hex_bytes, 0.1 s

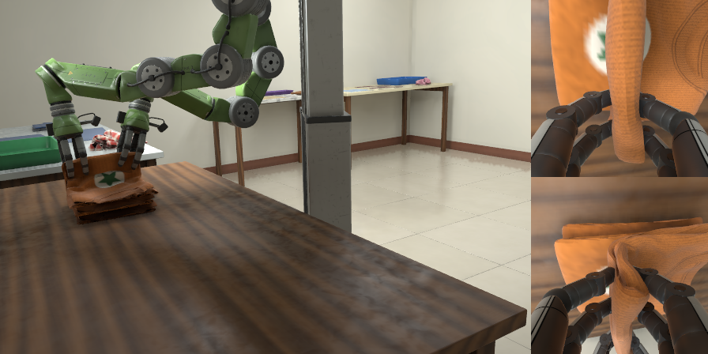R -401 267 1339, -24 92 -31, 50 -16 -85, 4, tips 18 -9 147, 18 11 148, -18 10 148, -18 -9 147. L -517 270 1273, 14 98 -11, 50 -17 -85, 4, tips 19 12 148, 18 -8 147, -18 -8 147, -18 12 149. Base. Camera 1156, -1 24 97, 100 5 0

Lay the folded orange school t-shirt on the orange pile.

8137C28357D57F181BFFF8008008008008008008008008008008008007FA7C18417C77F97FAFFF800800800800800800800800800800800800800800800
